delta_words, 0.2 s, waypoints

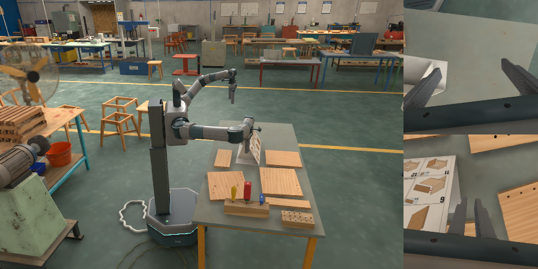R 340 1072 1902, 0 100 0, -42 0 -91, 16. L 267 862 2506, 0 100 0, -9 0 100, 128. Base. Camera 1220, -1 44 90, 100 1 0

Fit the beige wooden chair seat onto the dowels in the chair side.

R right 0 L right 0 B501501501
